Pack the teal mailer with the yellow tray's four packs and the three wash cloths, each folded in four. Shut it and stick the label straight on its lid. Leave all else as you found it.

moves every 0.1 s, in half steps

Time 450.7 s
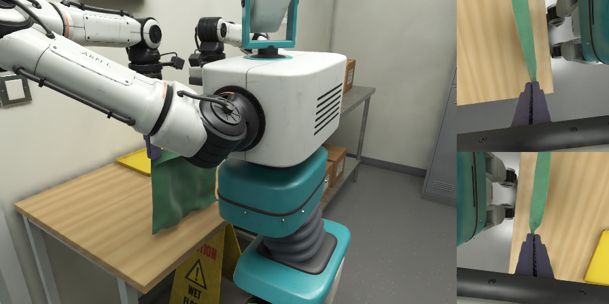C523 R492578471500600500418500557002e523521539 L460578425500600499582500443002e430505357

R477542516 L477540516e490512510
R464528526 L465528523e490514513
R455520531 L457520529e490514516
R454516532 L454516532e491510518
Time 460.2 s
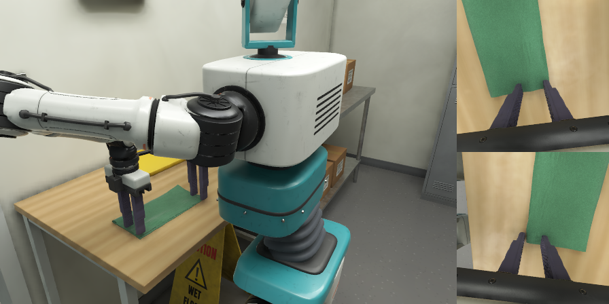C523 R479632476500600500423500563032e518553539 L440632433501600499578499437042e419531369

R492448496500514500506 L499446493501498502500
R488458494500522500500 L498454488501498502500
R482472494500530500510 L496468485500496500500e507480479
R482482494500532500500 L494470479499494498500e508478475
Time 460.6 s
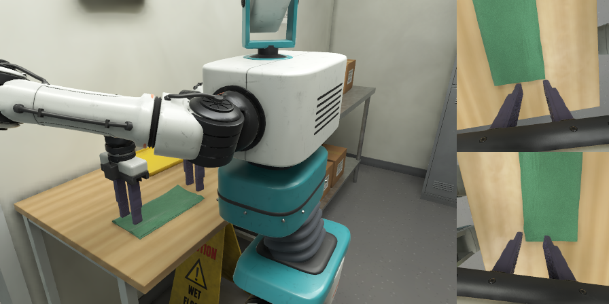C523 R476623475500600500436500577042e516549538 L439622430500600500580500440042e420526364

R485486494500530500503 L492466473499492498500
R485486494500528500500 L490460465500490500500
R485488494500528500504e488490492 L489456460500490500500
R485490494500528500500e489490493 L488458463498490501500
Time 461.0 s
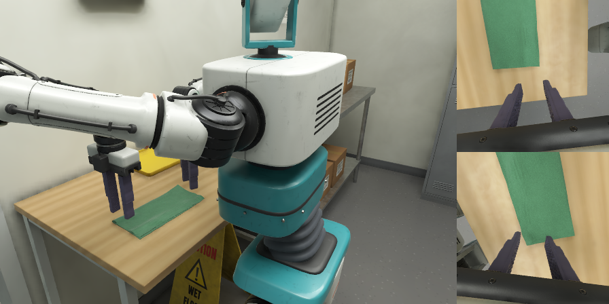C523 R473620474500600500455500589049e514548537 L437613423500600500584500446042e423523353

R483490495500530500503e488492492 L491464469498490501500
R482490494500530500500 L494474477500492500500
R482490491500530500504 L496482483499494498500
R482492491500532500500 L495484484499496498500
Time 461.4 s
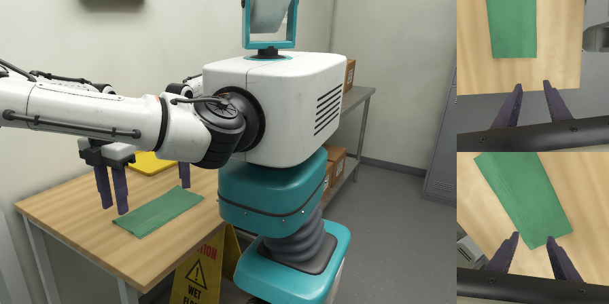C523 R469618472500600500477500597056e511547535 L435607418500600500587500450042e426521346

R481496492500532500503 L496484483500494500500
R480500491500532500500 L498484481500492500500
R480502488500532500500 L498484481498492501500
R479504486500532500500 L498482481498492501500
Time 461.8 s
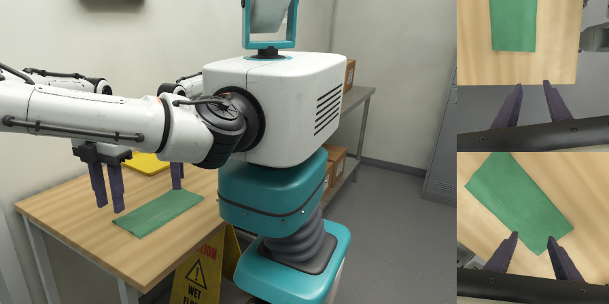C523 R465618470500600500499500600059e508547532 L434604414500600500589500455042e428521341

R477506488500532500504 L499480480500492500500
R477506488498532501500 L498480476499490498500
R479506486500532503503 L498482476500490500500
R477506488501532502500 L498482478500490500500
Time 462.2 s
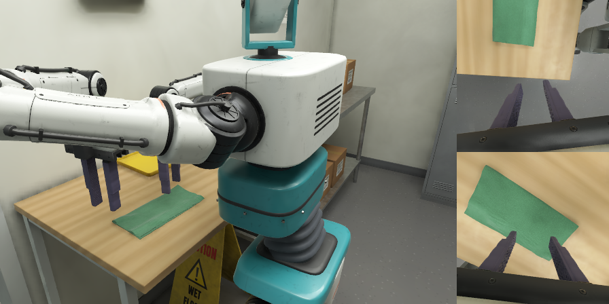C523 R459619467500600500527500596066e504549528 L434599409500600500593500462042e431522335

R477506488500532500500 L500480477500490500500
R479508486500532500500 L498480476500490500500
R479508486500532500505 L500480477499490498500
R479506486500532500500e486500483 L498480478499490498500
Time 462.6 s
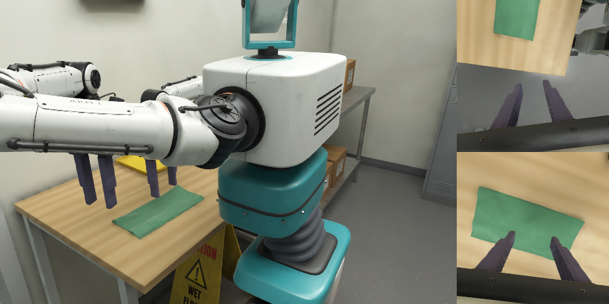C523 R454621464501600500550499587071e500550524 L434594404500600500595500469042e434523329

R477506488498530501500e487498484 L498482478500490500500
R481506489498524501500 L498486481498492501500
R489504493500518500500 L499490486
L501494494500498500500
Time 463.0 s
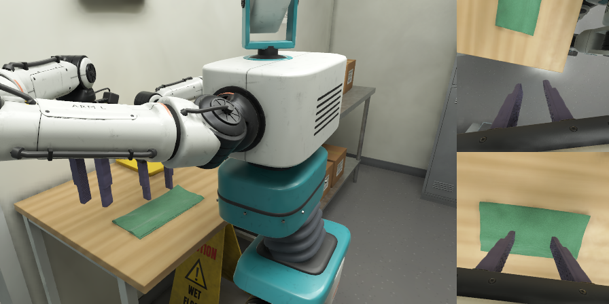C523 R451622462500600500564500577071e498550521 L433591400500600500597500474042e436525325

R499500498
hold
hold
R500508500
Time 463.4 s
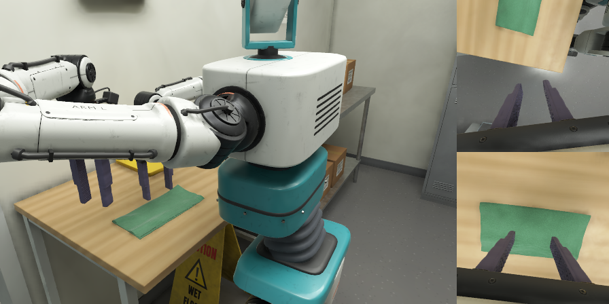C523 R451622462500600500564500577071e498550521 L434591400500600500597500475042e437525325

R502518499
R502526499500496500500
R502532499
R503536497500496500500
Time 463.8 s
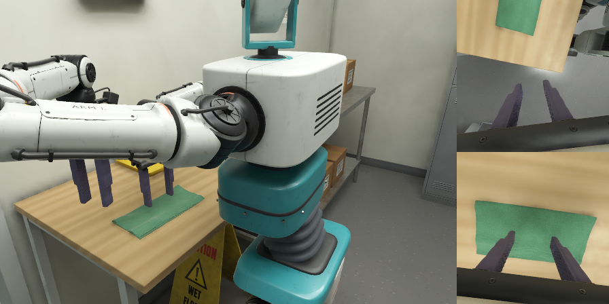C523 R451628462500600500562500578071e498553520 L434591400500600500597500475042e437525325

R503536497500494500500
R502528499
R502520499
R500518500
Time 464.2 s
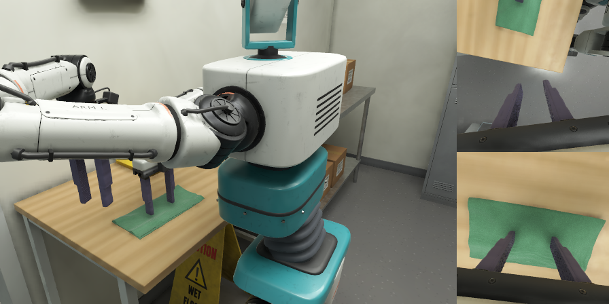C523 R452633461500600500560500580071e498557520 L434591400500600500597500474042e437525325

R500518500
R500514500
R500514500500500500497
R500514500500500500509
hold
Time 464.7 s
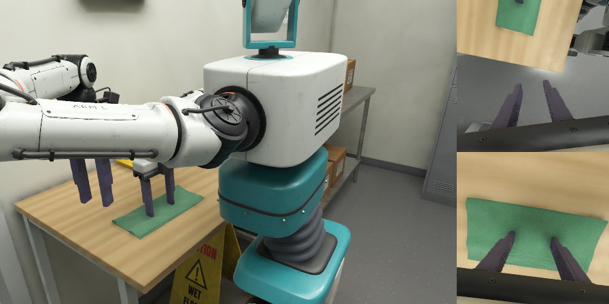C523 R452635461500600500560500580070e498558519 L434591400500600500597500474042e437525325

hold
R500514500500500500490
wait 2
R501514502500500500504
hold
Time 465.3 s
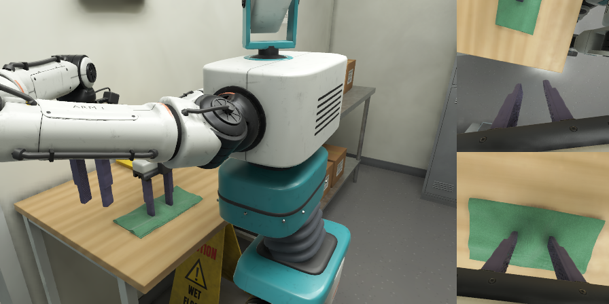C523 R451635461500600500560500580061e498558519 L434591400500600500597500474042e437525325

R501514502500500500504
hold
hold
hold
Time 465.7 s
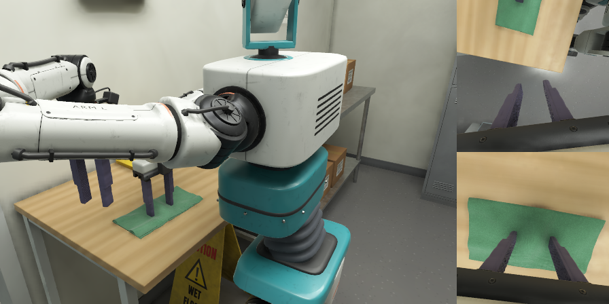C523 R451635461500600500560500580064e498558519 L434591400500600500597500475042e437525325

R501514502499500498495
hold
hold
hold
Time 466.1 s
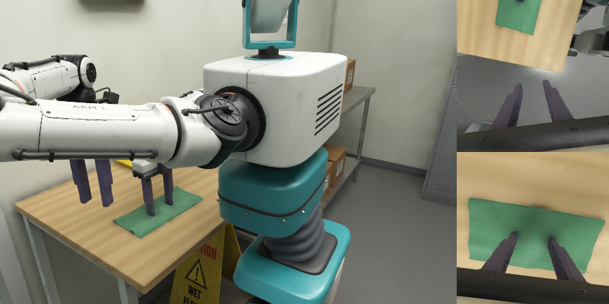C523 R451635461500600500560500580060e498558519 L434591400500600500597500474042e437525325

hold
hold
R503514503500502500495
hold
hold
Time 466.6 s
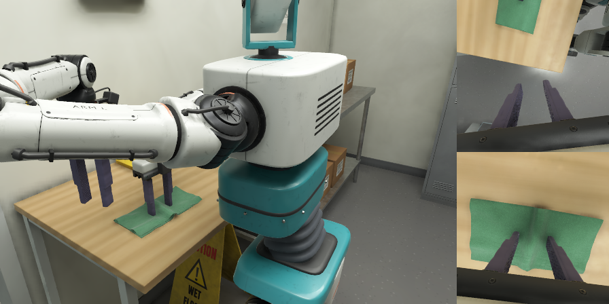C523 R451635461500600500560500580055e498558519 L434591400500600500597500474042e437525325

hold
R503514500500500500494
hold
hold
hold
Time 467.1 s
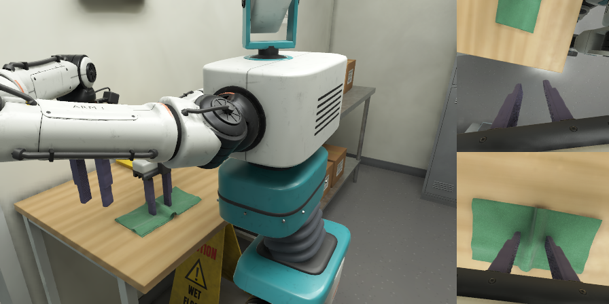C523 R451635461499600500560500580049e498558519 L434591400500600500597500474042e437525325

R503514500499500498495
hold
hold
hold
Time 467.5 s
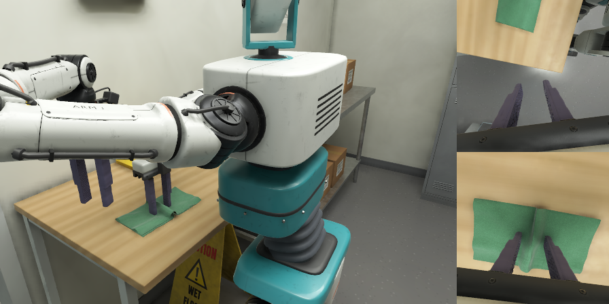C523 R451635461500600500560500580045e498558519 L434591400500600500597500474042e437525325

R501514502500500500495
hold
hold
hold
R501514502499500498494
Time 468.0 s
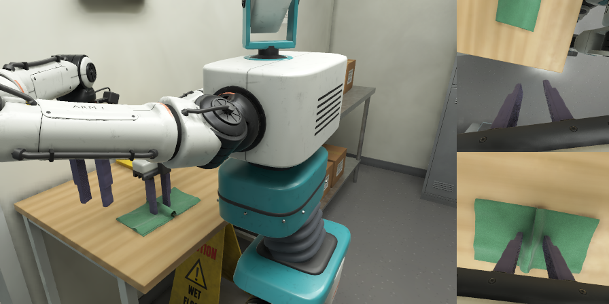C523 R451635461500600500560500580040e498558519 L434591400500600500597500474042e437525325

hold
R501514502500500500500
hold
R501514502500500500495
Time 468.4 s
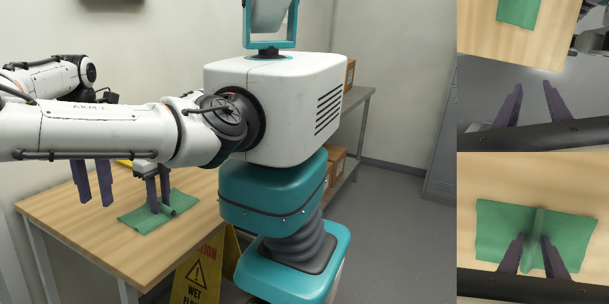C523 R451635461500600500560500580035e498558519 L434591400500600500597500474042e437525325

hold
hold
hold
R503514500500500500494
hold
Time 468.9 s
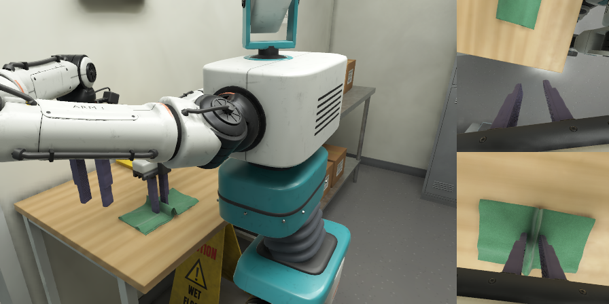C523 R451635461500600500560500580024e498558519 L434591400500600500597500474042e437525325

hold
hold
R501514502499500498495
hold
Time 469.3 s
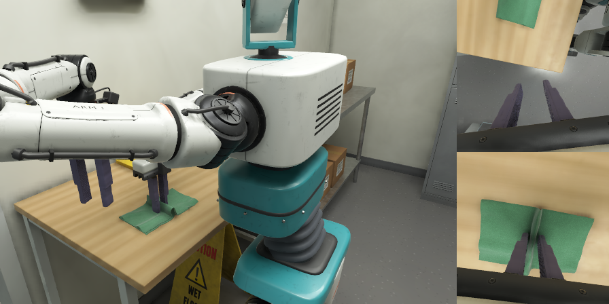C523 R451635461500600500560500580020e498558519 L434591400500600500597500474042e437525325

hold
hold
R501514502500502500495
hold
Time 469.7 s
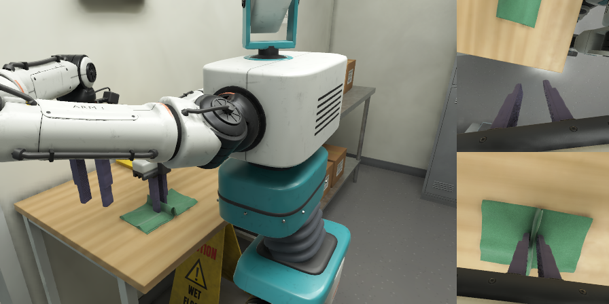C523 R451635461500600500560500580015e498558519 L434591400500600500597500474042e437525325

hold
hold
R503514500500500500495
hold
R503514500499500498497
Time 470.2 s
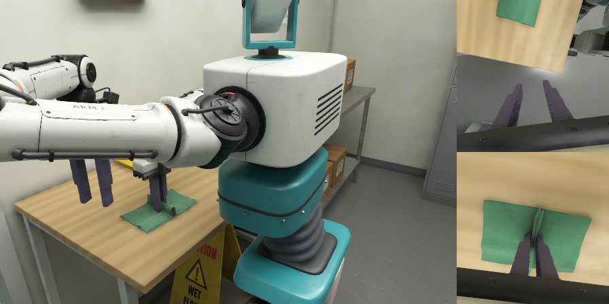C523 R451635461499600500560500580010e498558519 L434591400500600500597500474042e437525325

hold
R501514502502500499497
hold
hold
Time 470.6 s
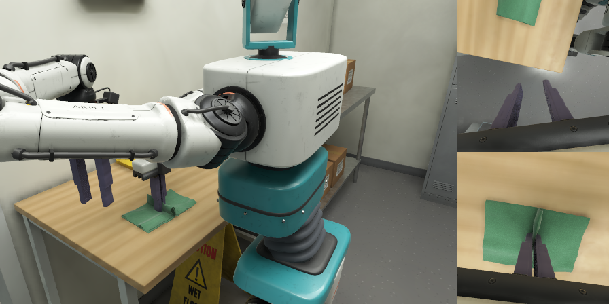C523 R451635461500600500560500580004e498558519 L434591400500600500597500474042e437525325

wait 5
R503510503
R503506503
R501500502
R501492502
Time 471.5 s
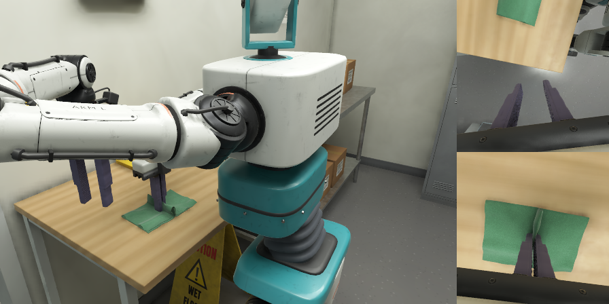C523 R451635461500600500560500580004e498558519 L434591400500600500597500474042e437525325

R501486502
R501482502e501486504
R500482500e500486503
R500482500e500488503
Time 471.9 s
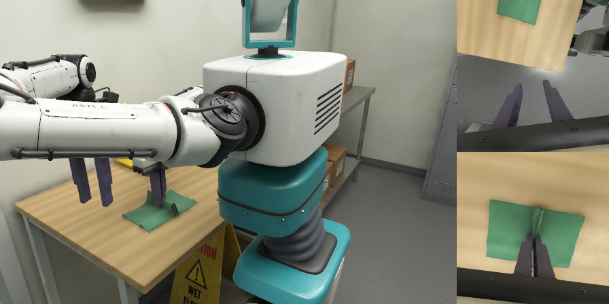C523 R452631461500600500560500580004e498555520 L434591400500600500597500474042e437524325

R500484500e500490503
R500484500e500490503
R499482498
R499482498
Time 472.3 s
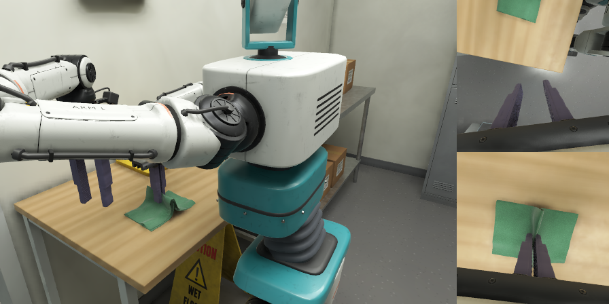C523 R452627461500600500560500580004e498553520 L434591400500600500597500475042e437525325

R500488500
R501492502
hold
hold
hold
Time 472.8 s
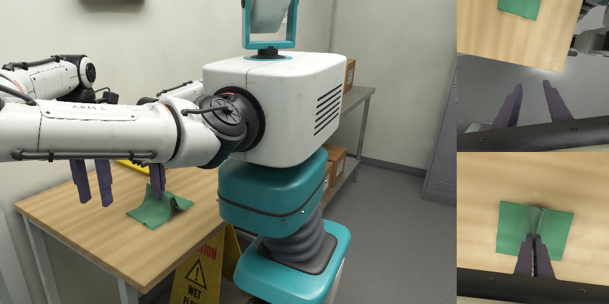C523 R452625462500600501560500580004e498552520 L434591400500600500597500475042e437525325

R500494497
R500486497
R500476500
R498470501
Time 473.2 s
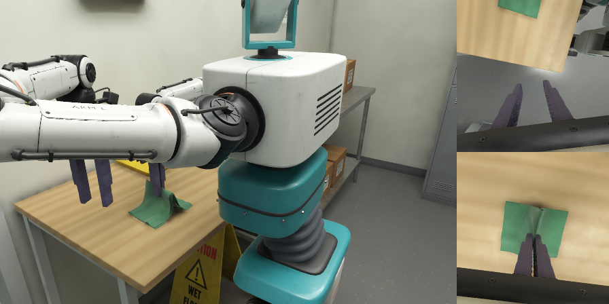C523 R452621461500600500560500580004e498551520 L434591400500600500597500474042e437525325

R498468501
R500468500
R500468500
R500468500
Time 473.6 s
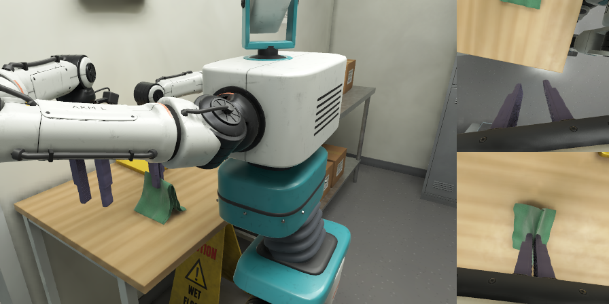C523 R452614461500600501560500580004e498547521 L434591400500600500597500474042e437525325

R502470499
R500468500
R500468500
R500470500
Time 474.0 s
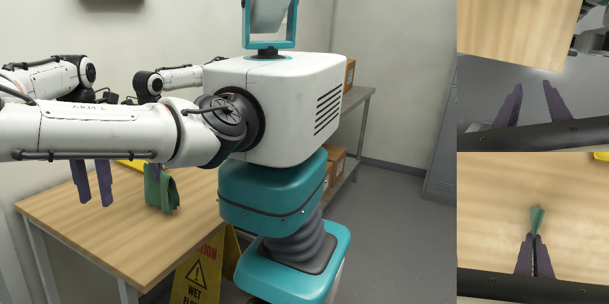C523 R452607461500600500560500580004e497544521 L434591400500600500597500474042e437525325

R500476500
R500482500e503486503
Re501488502
R500498500
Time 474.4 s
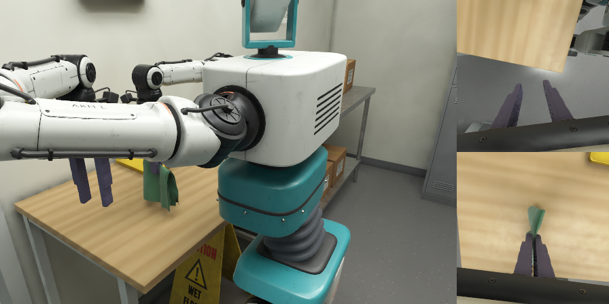C523 R452604461500600501560500580004e497541521 L434591400500600500597500474042e437524325

hold
hold
R510492512
R520482525
